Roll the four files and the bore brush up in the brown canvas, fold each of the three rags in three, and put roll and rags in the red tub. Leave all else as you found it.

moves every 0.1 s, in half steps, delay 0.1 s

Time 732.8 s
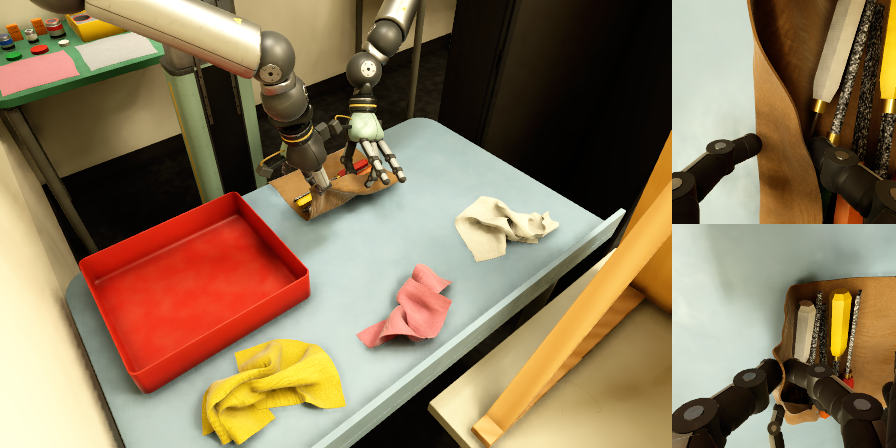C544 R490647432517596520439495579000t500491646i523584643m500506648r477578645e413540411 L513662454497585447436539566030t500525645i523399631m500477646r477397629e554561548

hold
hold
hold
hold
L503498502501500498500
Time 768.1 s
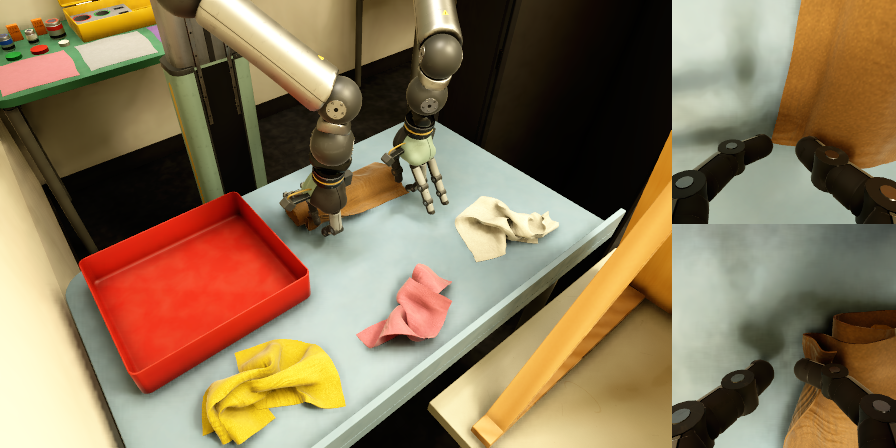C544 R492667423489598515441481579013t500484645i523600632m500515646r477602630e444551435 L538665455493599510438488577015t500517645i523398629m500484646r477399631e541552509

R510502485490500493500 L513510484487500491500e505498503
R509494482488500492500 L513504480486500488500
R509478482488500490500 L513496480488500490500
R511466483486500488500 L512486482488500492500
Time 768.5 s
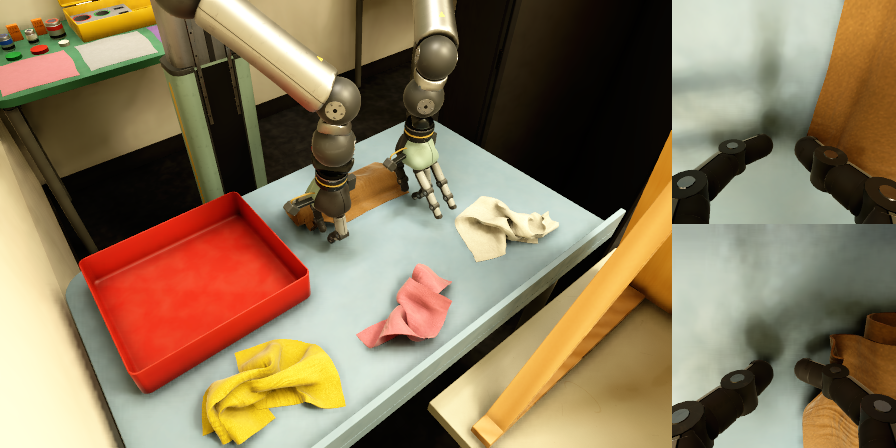C544 R495667420493599509440488580014t500483645i523600632m500515646r477601630e444551435 L541667451499600501438498578014t500517645i523398629m500485647r477398630e543551511

R505474489 L508488488492500494500
hold
hold
hold
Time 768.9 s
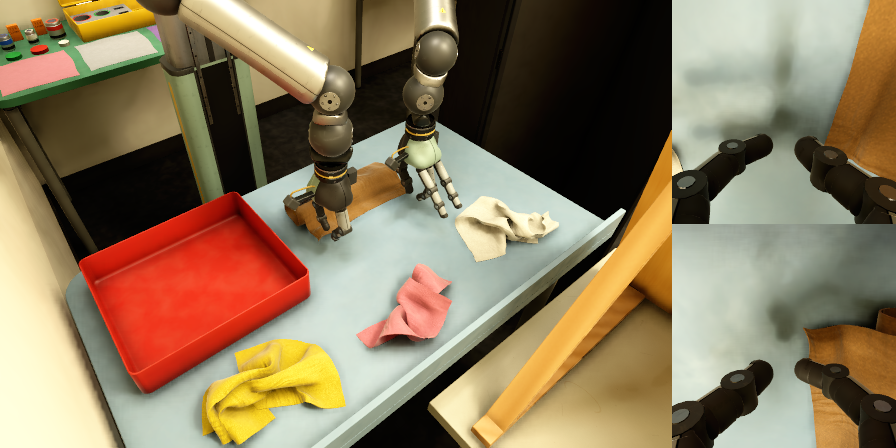C544 R497663417498600503440496580014t500483645i523600632m500515646r477601630e439547428 L542666448503600496438505578014t500517645i523398629m500485647r477398630e545551512

hold
hold
R495482504495500497500t500498500m500502500 L495478504497500498500t500502500m500498500
R493466507492500494500 L492462504493500493500
R491454506489500491500t500496500m500504500 L489452505488500490500t500504500m500496500
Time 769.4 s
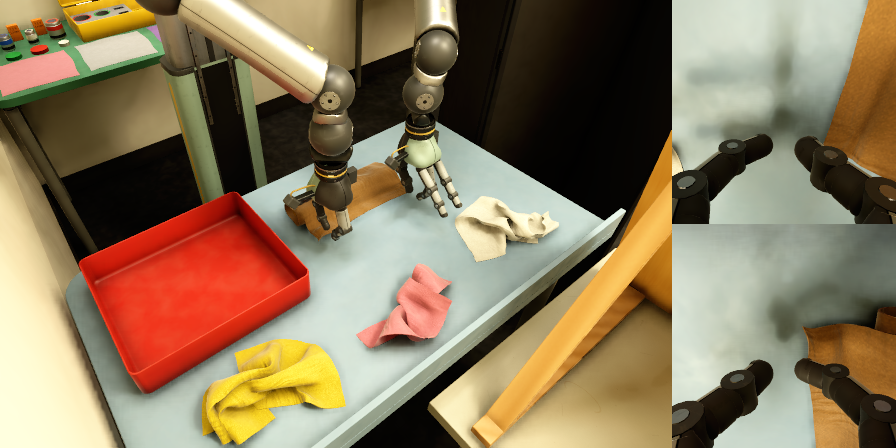C544 R497662417498600502440498580014t500483645i523600632m500515646r477601630e438546427 L542664449503600495438506578015t500517645i523398629m500484647r477398630e546550514

R489450509488500489500 L486452507485500490500
R484456509484500487500 L486462510483500489500m500498500
R482468509483500486500 L484476513483500486500
R478474507479500484500e462484475 L480482516483500486500
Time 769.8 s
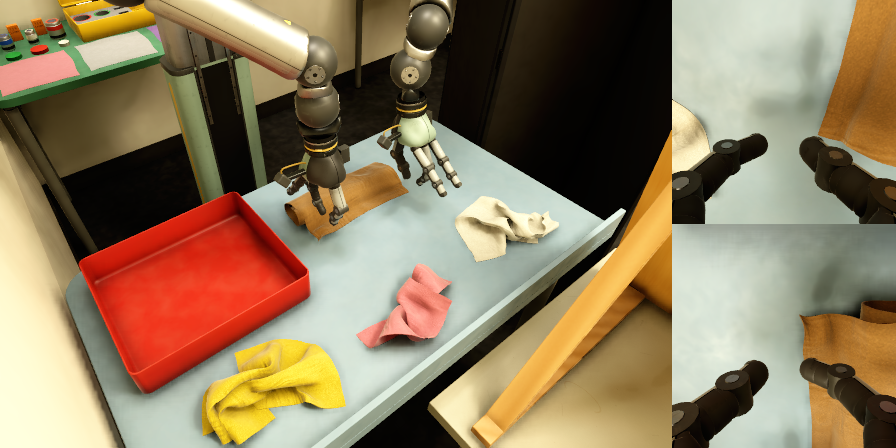C544 R495652419506599492440510580021t500480645i523600632m500519646r477601630e428540417 L540655450511598484439519577022t500520645i523398629m500481647r477398630e554546522

R474474507476500482500e461484476 L479484517481500485500
R471476507474500481500e463488480 L478486519481500485500
R471478507476500482500 L478486519482500488500
R472482506478500483500 L479490517483500489500e508500520
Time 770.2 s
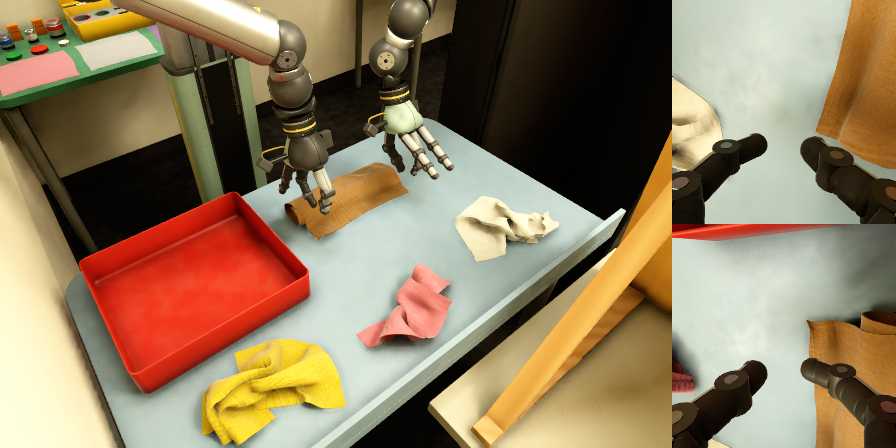C544 R490647420519595475443532576022t500479645i523600632m500519646r477601630e419536412 L537652453522593471442536573022t500521645i523398629m500481647r477398630e557547530

R475486505481500485500 L483492515486500488500
R481490504485500490500 L488494511489500491500
R488492504490500493500 L492496509492500494500
R492496502495500497500 L495496504
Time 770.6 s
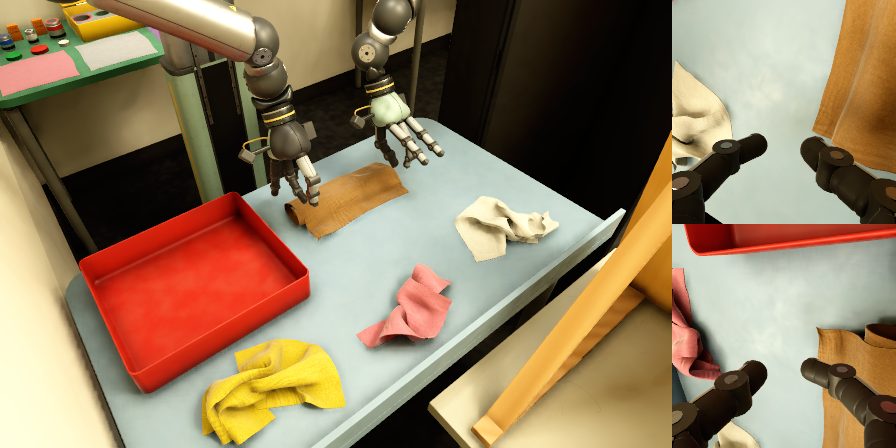C544 R485644420528588463447547571022t500479645i523600632m500519646r477601630e414536410 L533650455529588462445547569022t500521645i523398629m500481647r477398630e558547534

hold
hold
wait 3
R501498503
hold
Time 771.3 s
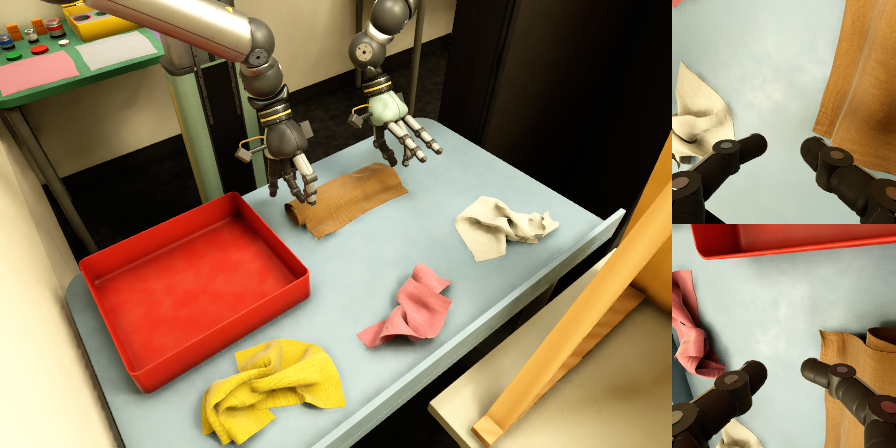C544 R484643420530587460448550569022t500479645i523600632m500519646r477601630e413536410 L533650456530587460445550567022t500521645i523398629m500481647r477398630e559547535

hold
R499500502
hold
hold
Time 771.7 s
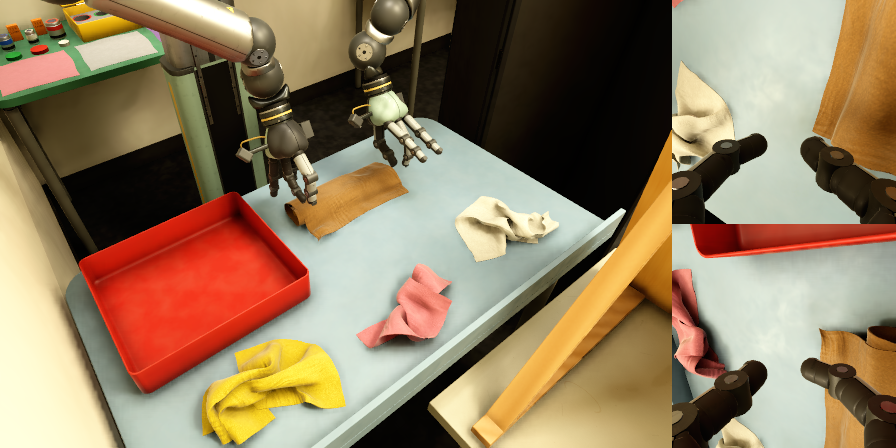C544 R485643420530587460448550569022t500479645i523600632m500519646r477601630e413536410 L533650456530587460445550567022t500521645i523398629m500481647r477398630e559547535

R497496501501502498500
R498496499501504498500 L498496499501502498500
R498494499502506497500 L498494496502504497500
R497492498505508496500 L500492493502506497500
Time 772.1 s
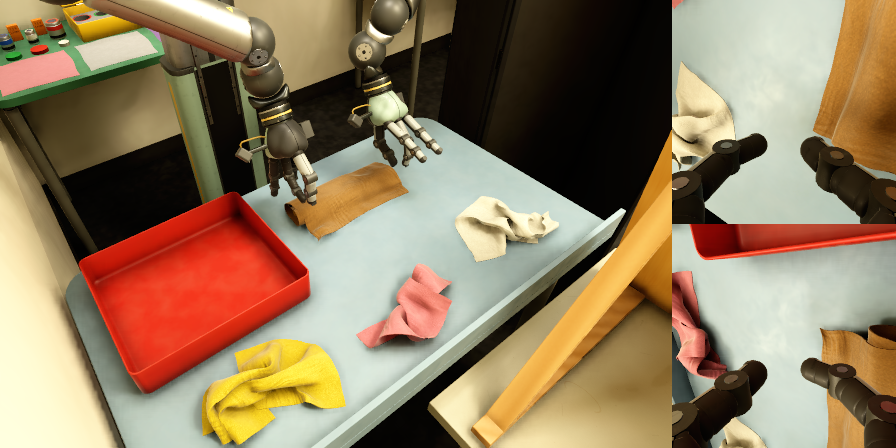C544 R485643420530587460450550571022t500479645i523600632m500519646r477601630e413536410 L533649456530587460446550568022t500521645i523398629m500481647r477398630e559547534

R495490497505512496500 L501490491502508497500
R494488494508516496500 L499488490503510495500
R494488494509518494500 L501488488506510494500
R496486492509520494500t500501500i500503497m500499500 L502486487506510494500
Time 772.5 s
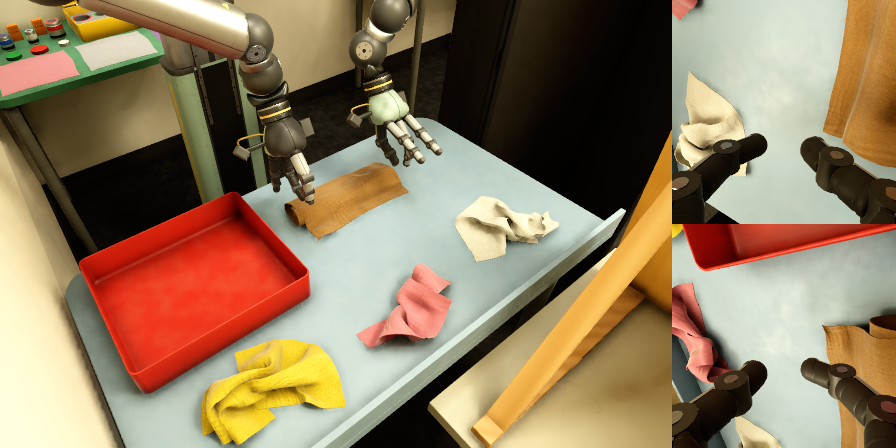C544 R484641419529588462459548578022t500479645i523600632m500519646r477601630e411536409 L533647454530587460453550573022t500521645i523398629m500481647r477398630e559546532

R496484492510524492500i500504496 L501484484507512493500
R494482491510526492500i500503497 L502482482507514493500
R492482490512526493500 L502480479507516493500
R494482491513526492500i500503498 L502480479507516493500
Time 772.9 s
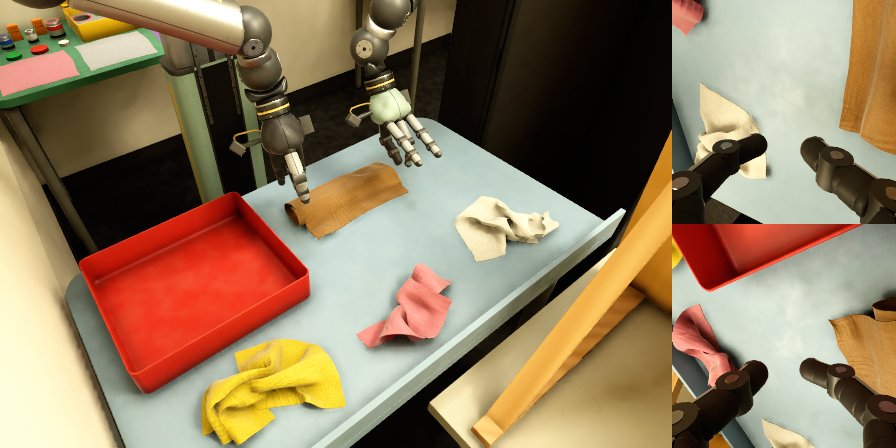C544 R483638417527589463477543587021t500480645i523600632m500518646r477601630e407537408 L534644450531587462462548579022t500521645i523398629m500481647r477398630e558544528

R494480491513530492500 L502480479508516491500e494480470
R492480490513532492500 L503480478508518491500
R492480490513532492500 L503478478508518491500
R493478488513532492500 L503478478508518491500
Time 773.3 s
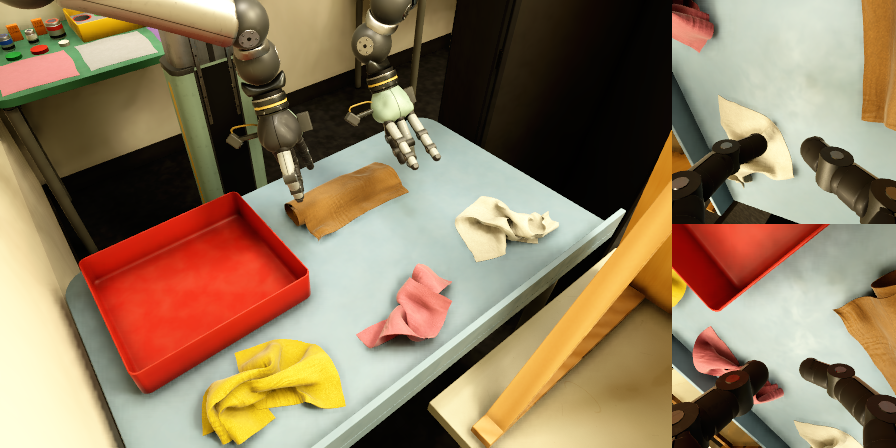C544 R482634415525591467500535594020t500480645i523602630m500518646r477601630e403537408 L535640445531588463476545586022t500521645i523398629m500481647r477398630e557540523

R495476489513532492500e493490496 L503478478508518491500
R493478488514532493500 L503478478508518491500
R493478488513534494500 L504476476508518491500
R492480490512534493500 L503478478508518491500
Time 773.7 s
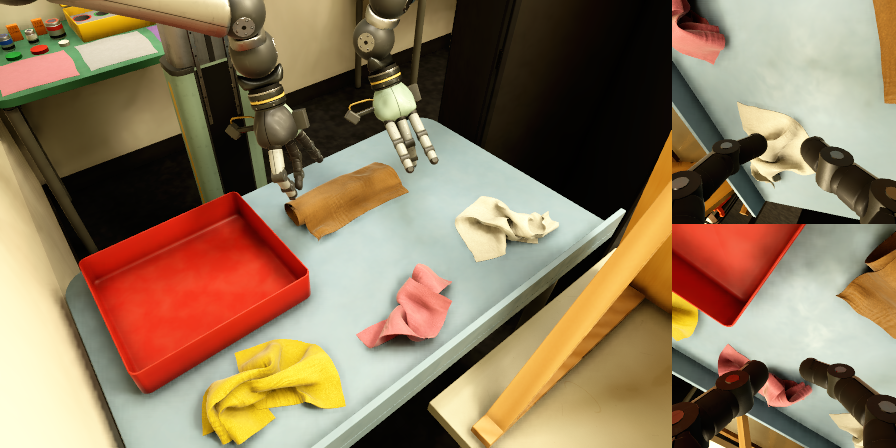C544 R481630412522593470525524594020t500480645i523602629m500518646r477601630e401535407 L536636439532588464492540591022t500521645i523398629m500481647r477398630e555536518

R494480491512532493500 L502480479508518491500
R494478491511532495500 L502480479508516491500
R494478491511532495500 L503480481508516491500
R494480491511530495500 L503480481509516494500e488480475
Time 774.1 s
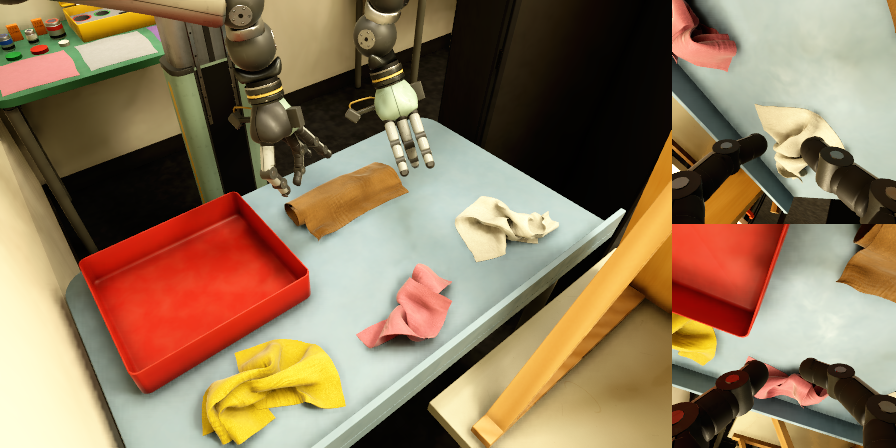C544 R479625410519594473549514586020t500480645i523602629m500518646r477601630e399535406 L536632434533588466506534594022t500521645i523398629m500481647r477398630e553533513

R494482491509528497500 L502480482509516494500e488478475
R494484491508526496500 L502480482507514493500
R496484492508526496500 L501484484506514494500
R496484495507524497500 L502484487506512494500
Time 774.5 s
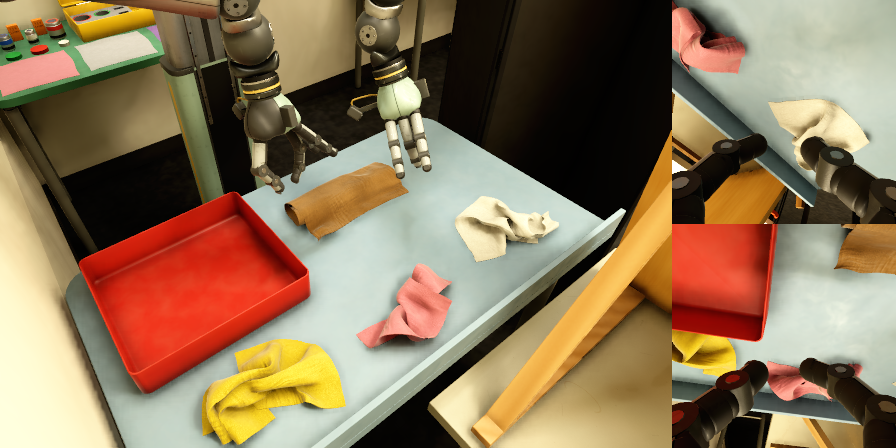C544 R478622407518596476566507575020t500480645i523602629m500518646r477601630e397534406 L537628430534588467519528594022t500521645i523398629m500481647r477398630e551528508

R496486495507520497500e507482497 L503486488504510493500
R498488496506516499500e504474493 L501488491505510496500
R498488496504514498500e507482497 L500490493504508498500
R497492498503512499500e506492499 L502490494502506497500
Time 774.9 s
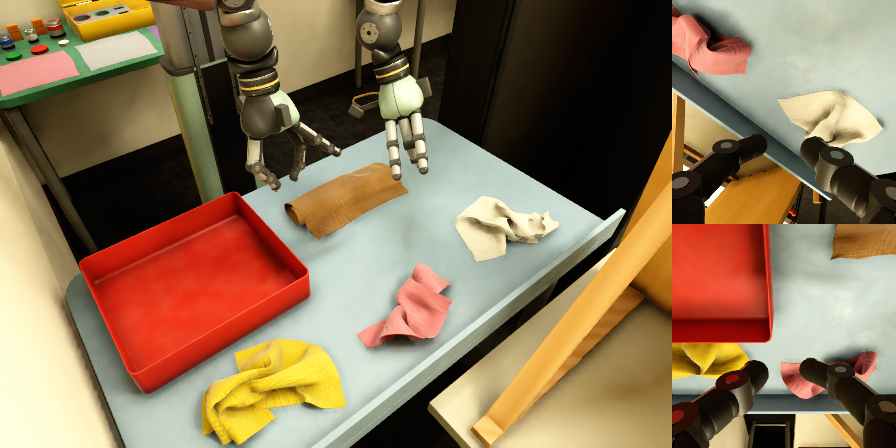C544 R478619406516596478576502564020t500480645i523602629m500518646r477601630e398530405 L538626427534589468527523593022t500521645i523398629m500481647r477398630e549526505

R497494501503508499500 L501494496
R499496502503506499500 L498496499501502498500
R499496502
hold
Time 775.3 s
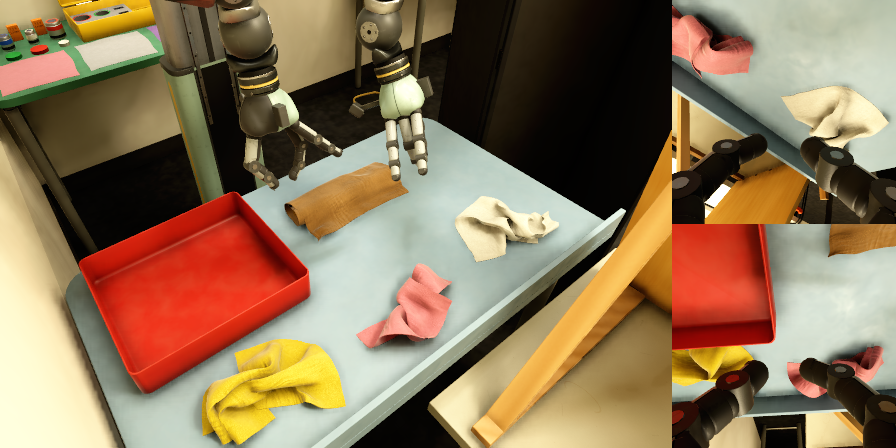C544 R477618405515597480580500560020t500480645i523602629m500518646r477601630e398529405 L538625426535588468530522593022t500521645i523398629m500481647r477398630e549525504

R499498502 L501498503
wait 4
L499498504
hold
hold
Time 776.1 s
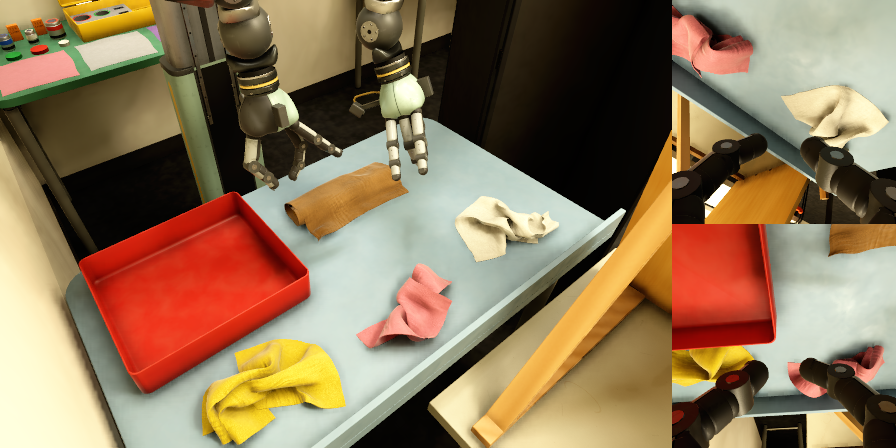C544 R477618405515597480580500560020t500480645i523602629m500518646r477601630e398529405 L538625426535588468530522593022t500521645i523398629m500481647r477398630e549525504

hold
B503499500
B511494500
B521488500
R501502496500500500500 B531483500
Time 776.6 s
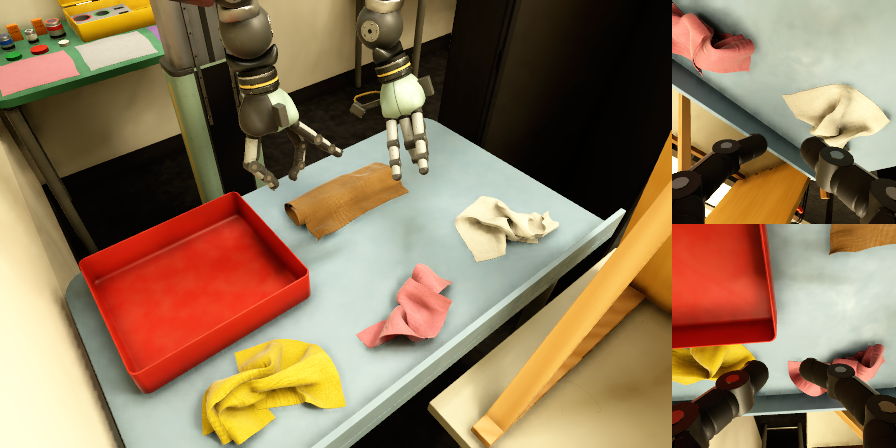C544 R477618405515597479580500560020t500480645i523602629m500518646r477601630e398529403 L538624425535588468530522593022t500521645i523398629m500481647r477398630e549525502

R498504492 B539479500
B542477500
B541478500
B536480500
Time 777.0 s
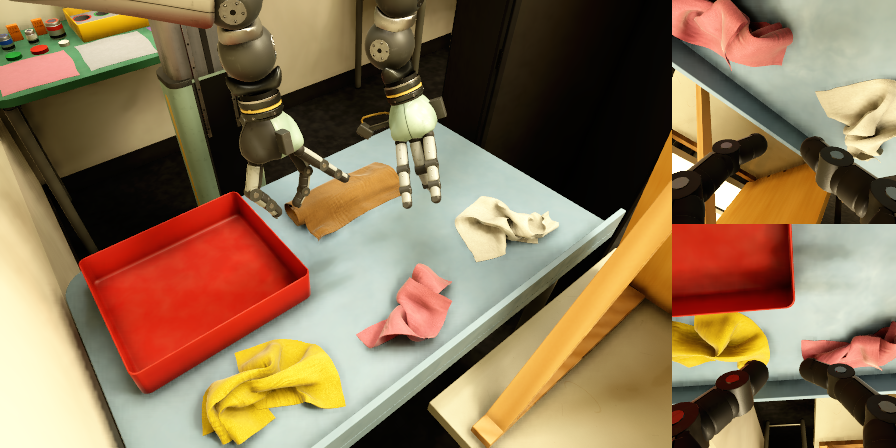C544 R480619385515597479580500560020t500480645i523602629m500518646r477601630e401529385 L541625406534588468530521593022t500521645i523398629m500481647r477398630e551525485

B527485500
B516491500
hold
hold
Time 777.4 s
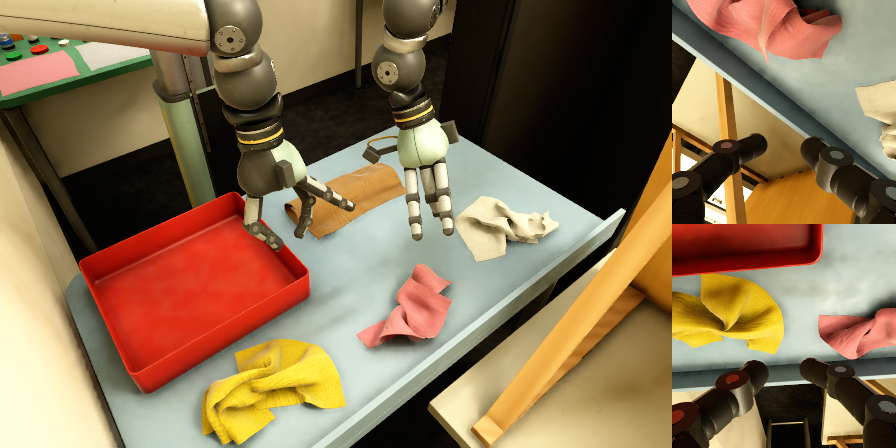C544 R482619370515597480580500560020t500480645i523602629m500518646r477601630e402529371 L543625391535588469530521593022t500521645i523398629m500481647r477398630e554525471

hold
hold
hold
hold
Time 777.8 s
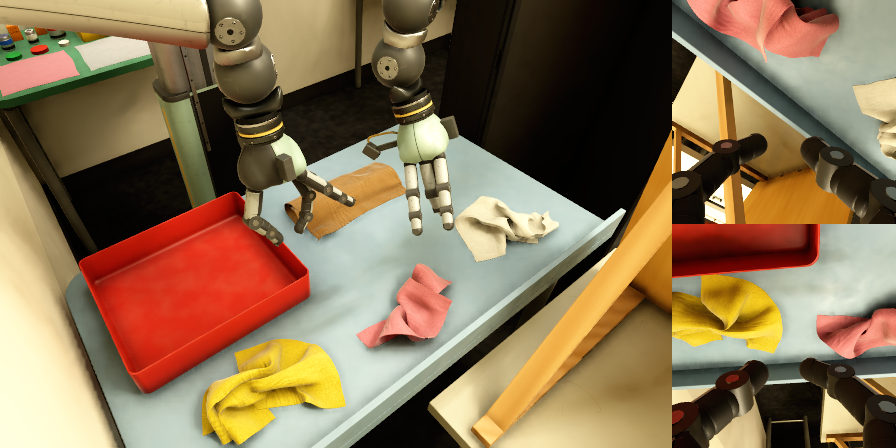C544 R482618372515597479580500560020t500480645i523602629m500518646r477601630e402529371 L543624393535588468530522593022t500521645i523398629m500481647r477398630e553525471

hold
hold
hold
hold
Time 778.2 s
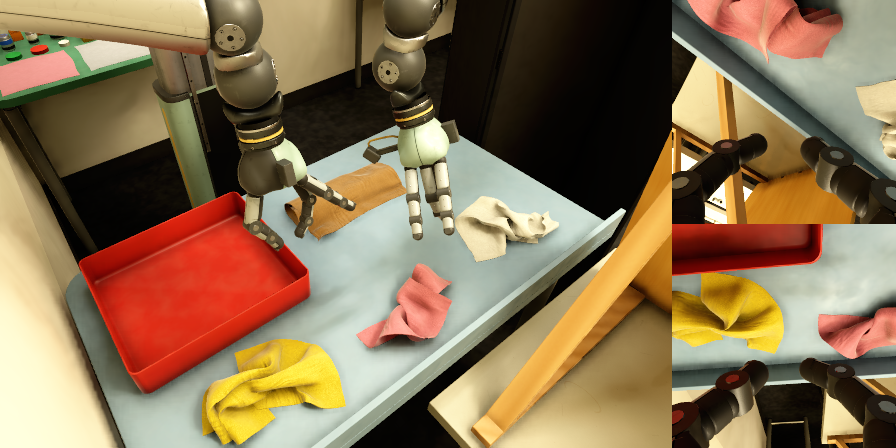C544 R482619371515597479580500560020t500480645i523602629m500518646r477601630e402529371 L543625392535588468530521593022t500521645i523398629m500481647r477398630e553525471

R499500502 L501500503
R500510500e504512501 L500510500e497514498
R499526502e504528501 L499526502e497530498
R499540502e504542501 L498540503e497542498
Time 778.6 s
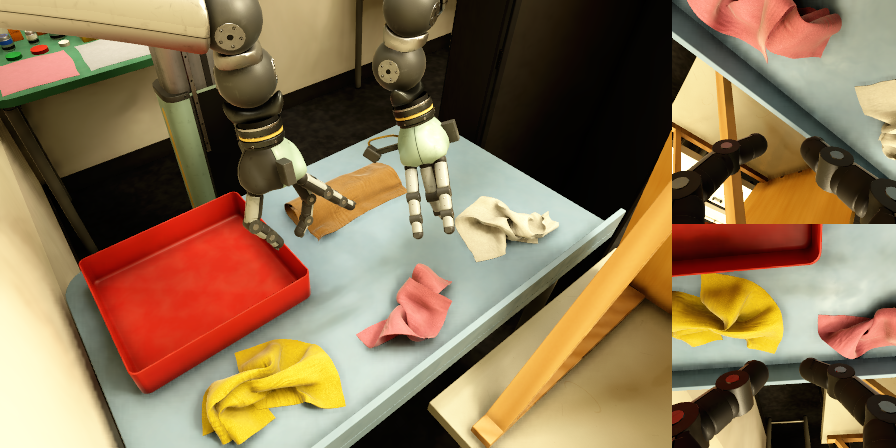C544 R482619371515597479580500560020t500480645i523602629m500518646r477601630e402530371 L543625392535588468530522593022t500521645i523398629m500481647r477398630e553526471

R501550503e503548502 L499548502e497548498
R501544503e503544502 L499544502e497544498
R498536503e503538499 L501536503e497540498
R498536503e503540499 L501538503e498542499
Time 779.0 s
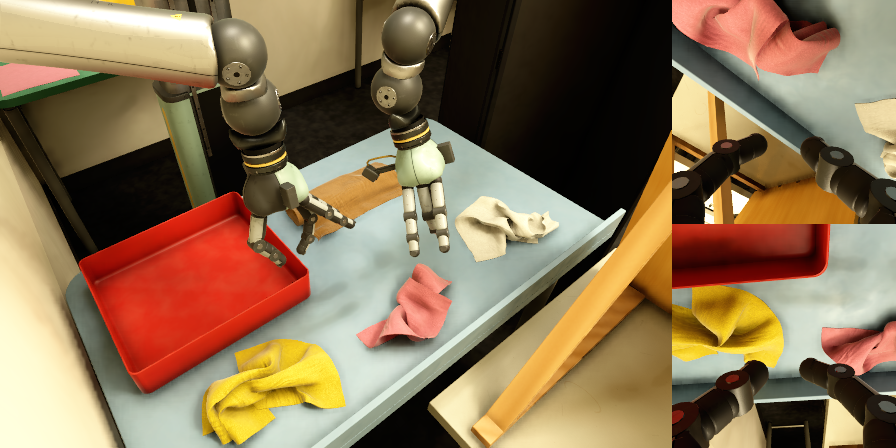C544 R482630371515597479580500560020t500480645i523602629m500518646r477601630e403539372 L543636392534588468530522593022t500521645i523398629m500481647r477398630e553535471

R499538502e503542499 L501538503e498542499
R499538502e504542501 L501538503e498542499
R501532503e503540499 L499532502e498538499
R501520503e503530499 L499520502e501528498
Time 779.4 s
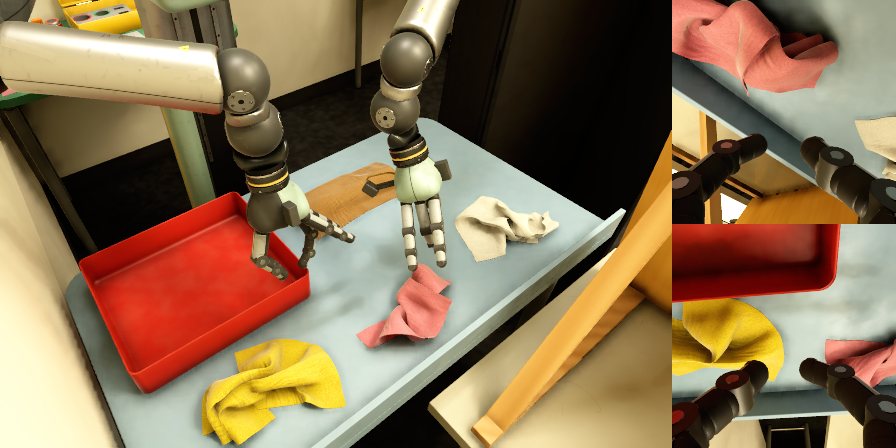C544 R482637371515597479580500560020t500480645i523602629m500518646r477601630e402548371 L543643392535588468530522593022t500521645i523398629m500481647r477398630e553544471

R499506502
hold
hold
L498500503
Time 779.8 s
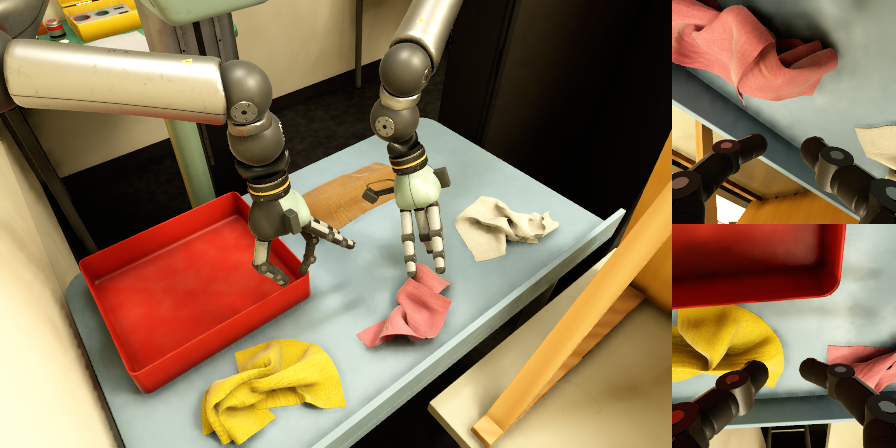C544 R482641371515597479580500560020t500480645i523602629m500518646r477601630e402552371 L543647392535588468530522593022t500521645i523398629m500481647r477398630e553547471

hold
L498502499501502498500
L500504493504504498500
L498510484509508494500t500499500m500501500
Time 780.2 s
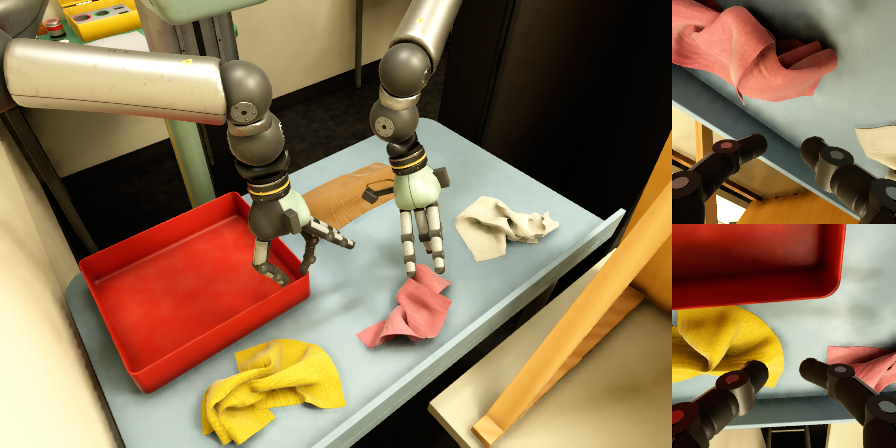C544 R482641371515597479580500560020t500480645i523602629m500518646r477601630e402552371 L543647392535588468531521593022t500521645i523398629m500481647r477398630e553548470

L500516474512514489500
L500520464516518487500m500502499r500499499
L502522458519520486500t500495498i500502502m500509497r500501500
L499524458519520486500t500501500i500499500m500501500r500499499
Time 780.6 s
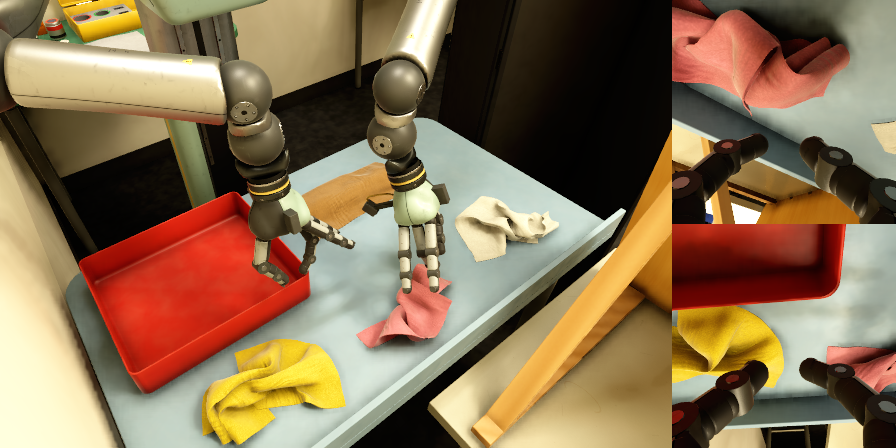C544 R482641372515597479580500560020t500480645i523602629m500518646r477601630e402552371 L543650387537588472539512591021t500520645i523398629m500481647r477398630e545549463

L499522461519518486500t500496499i500501501m500505499r500499499
L499518468515516488500t500501501i500500499m500498501r500496497
L500512478510512492500m500501500
L501506488506506494500t500495498i500501500m500508497r500499499
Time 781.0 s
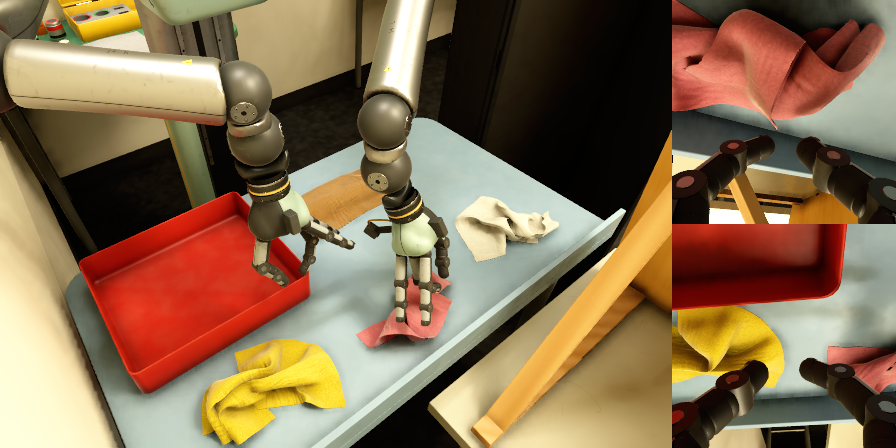C544 R482641371515597479580500560020t500480645i523602629m500518646r477601630e402552371 L543656377543588480553493584014t500518644i523399631m500486645r477400632e530553453

Lt500500501i500497497m500499500r500499499
Lt500500501m500497502r500499499
Li500496497m500494502
Li500496496m500497501
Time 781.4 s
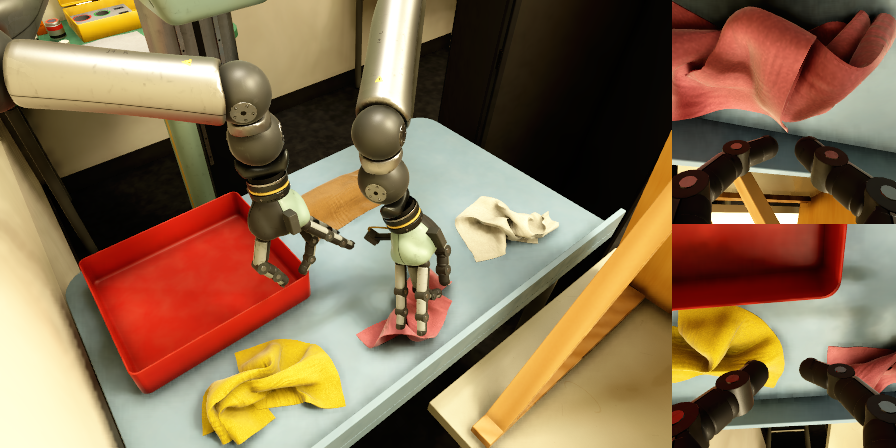C544 R482641371515597479580500560020t500480645i523602629m500518646r477601630e402552371 L543657375545587481555489583013t500517645i523402633m500487645r477398630e526555451

L502500501504500498500
L504506498513498494500i500497497
L498502484513498492500
L488484456503502492500e392542479
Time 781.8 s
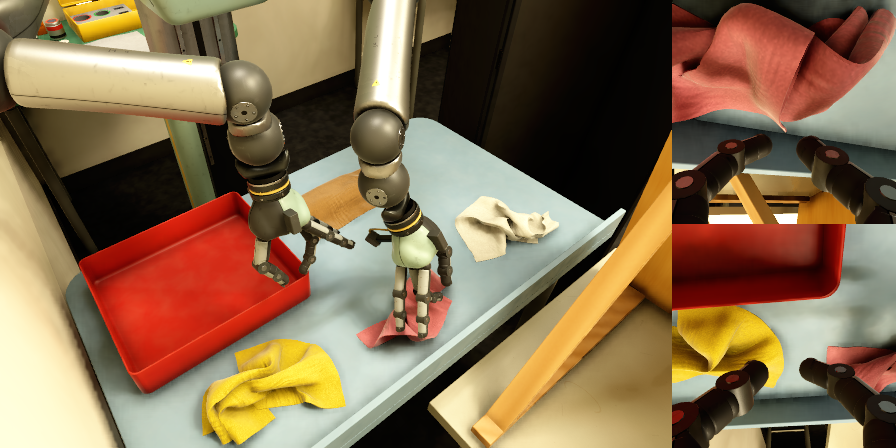C544 R482641372515597479580500560020t500480645i523602629m500518646r477601630e402552371 L544658375546587484555487583016t500518645i523399630m500484646r477397629e520557448

L499488473502498494500e404540489
L510526535515494496500e432534498
L503542543518498495500e489530509
L502520518511498495500e536530519
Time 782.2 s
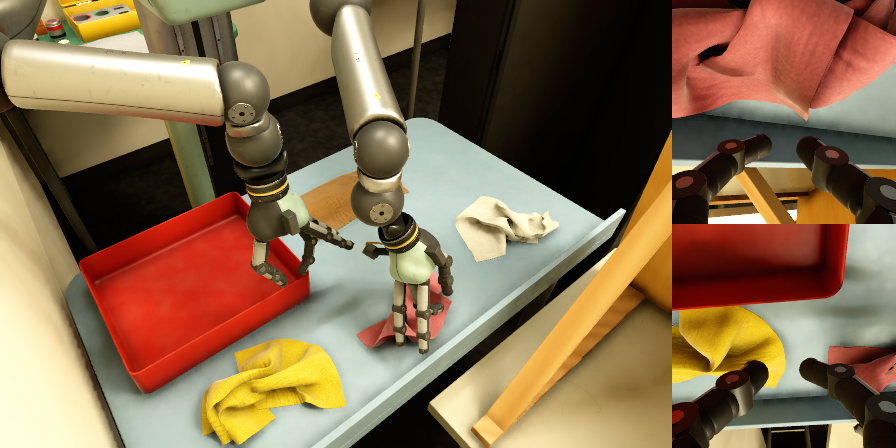C544 R481641371515597479580500560020t500480645i523602629m500518646r477601630e402552371 L543659371550586492552477582016t500518645i523397629m500484646r477397629e501564445

L514500514508492496500e542528520
L516502508e518520512
L508510506e500514507
L502510504e497512505
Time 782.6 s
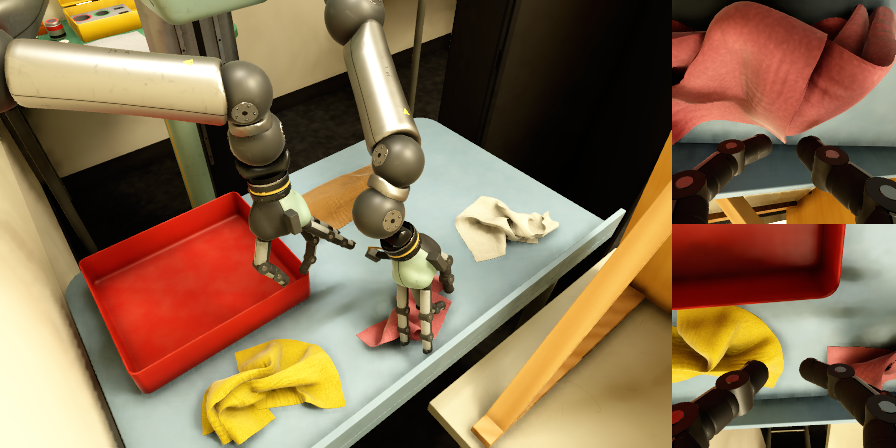C544 R482641371515597479580500560020t500480645i523602629m500518646r477601630e402552371 L546662373552585499549471582016t500518645i523397629m500484646r477397629e507569449

L502506504e498510503
L503502507500500500500e496506502
hold
hold
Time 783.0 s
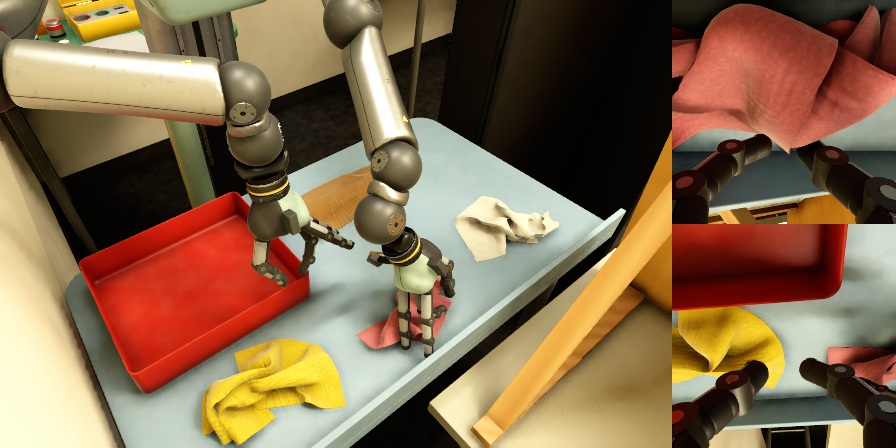C544 R482641371515597479580500560020t500480645i523602629m500518646r477601630e402552371 L546665373553585499549470582016t500518645i523397629m500484646r477397629e507571450

hold
hold
hold
L498494506
hold
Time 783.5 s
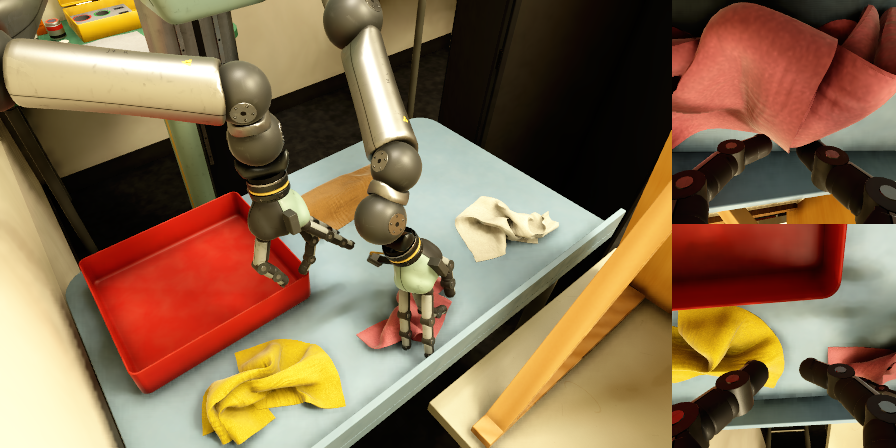C544 R482641371515597479580500560020t500480645i523602629m500518646r477601630e402552371 L546665373553585499549470582016t500518645i523397629m500484646r477397629e507571450

L500494507
hold
hold
L498496506495502504500e522510510
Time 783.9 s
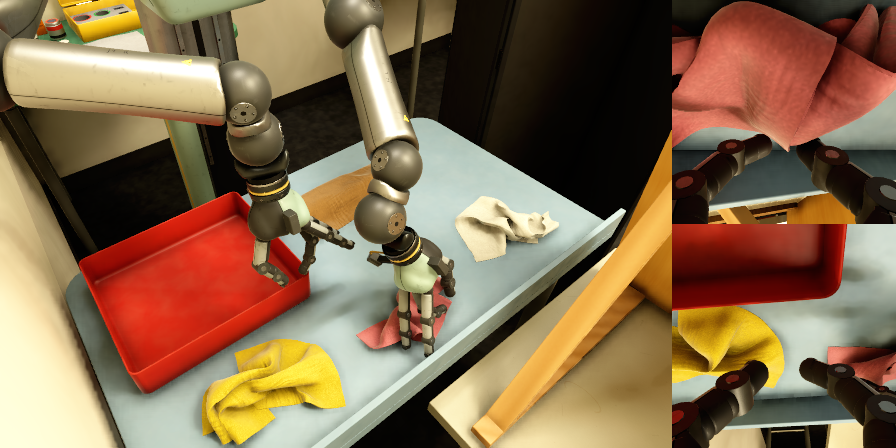C544 R482641371515597479580500560020t500480645i523602629m500518646r477601630e402552371 L546664373553585499549470582016t500518645i523397629m500484646r477397629e507571450

L498496506488502507500e548522525
L501496510483502511500
L501496510478504514500
L499498509477504516500
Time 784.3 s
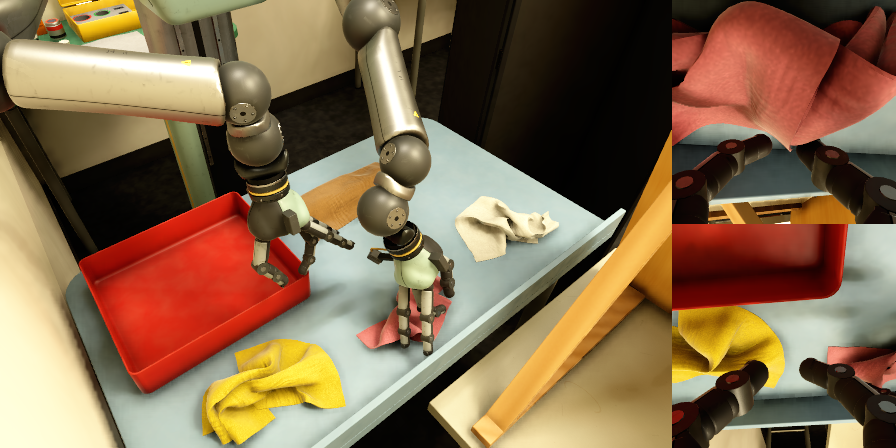C544 R482641371515597479580500560020t500480645i523602629m500518646r477601630e402552371 L546664373550586494551476583016t500518645i523397629m500484646r477397629e517575455

L498498506477504516500
L497498505481502514500
L498498503487502508500
L496498502492502504500
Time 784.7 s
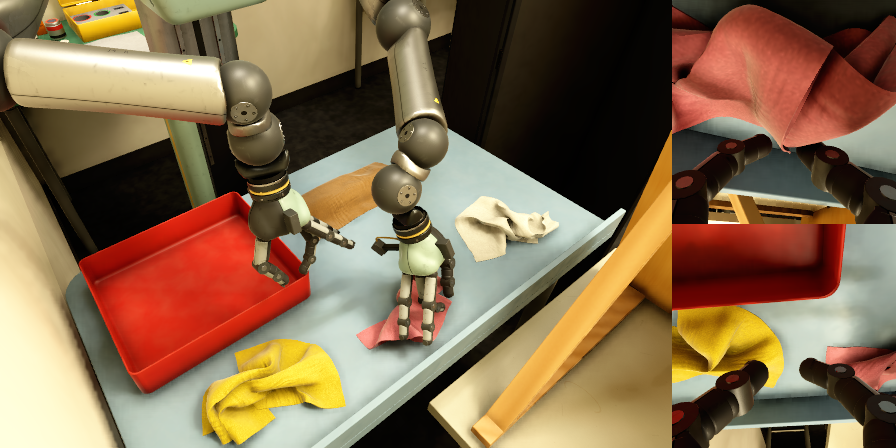C544 R482641371515597479580500560020t500480645i523602629m500518646r477601630e402552371 L546664374540589478555496584016t500518645i523397629m500484646r477397629e531581467

hold
hold
hold
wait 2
L502498501
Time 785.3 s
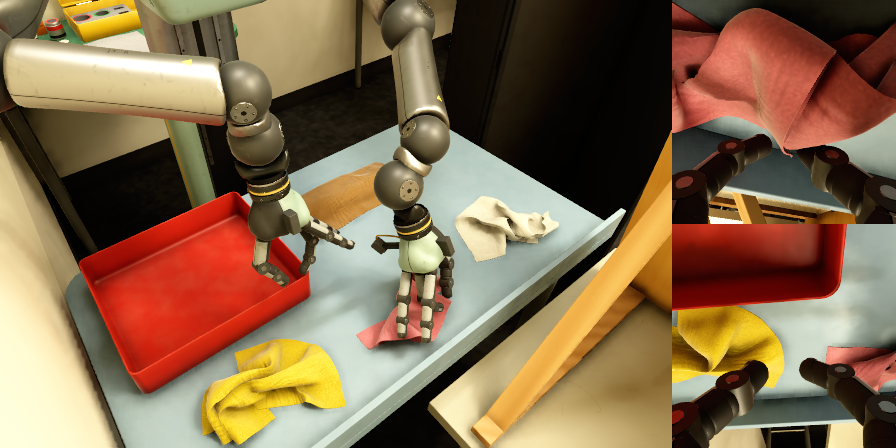C544 R482641371515597479580500560020t500480645i523602629m500518646r477601630e402552371 L545664374537589473556502583016t500518645i523397629m500484646r477397629e533582469

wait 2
L499498502
hold
Lt500497500m500501500
Lt500494500m500505500
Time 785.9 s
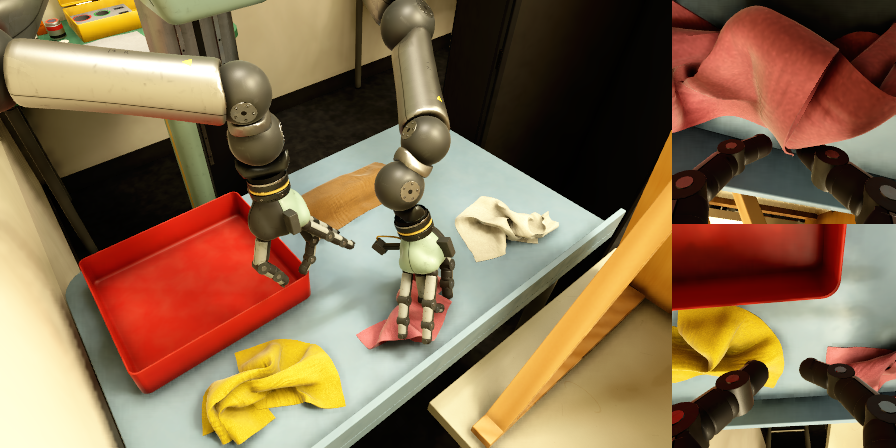C544 R482641371515597479580500560020t500480645i523602629m500518646r477601630e402552371 L545664374537589474556502583016t500518645i523397629m500484646r477397629e533582469

hold
Lt500494500m500505500
Lt500494500m500505500
Lt500494500m500505500
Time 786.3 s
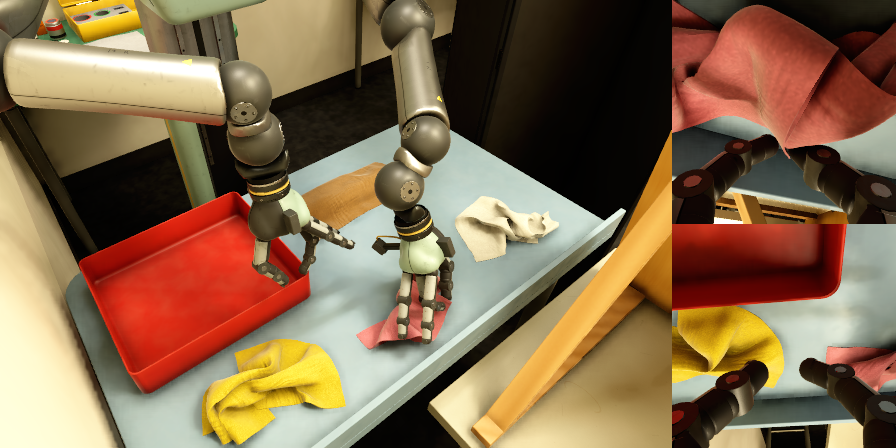C544 R482641371515597479580500560020t500480645i523602629m500518646r477601630e402552371 L545664374537589474556502583005t500512645i523397629m500489647r477397629e533582469

Lt500494500m500505500
Lt500494500m500505500
Lt500493499m500506499
Lt500497499m500503499
Lt500492497i500501501m500510496r500501501
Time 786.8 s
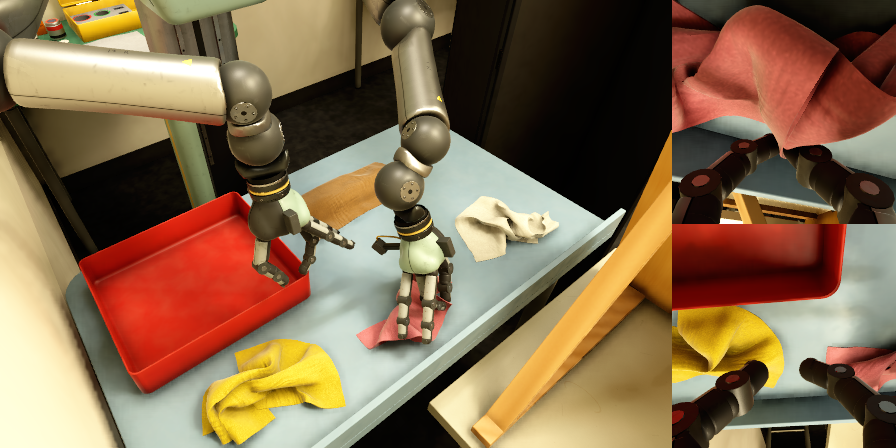C544 R482641371515597479580500560020t500480645i523602629m500518646r477601630e402552371 L545664374537589474556502583000t500508647i523397629m500491648r477397629e533582469

Lt500488495i500505504m500516493r500506505
Lt500486493i500506505m500519491
Li500506505r500506505
Li500506505r500506505
Li500506505r500506505
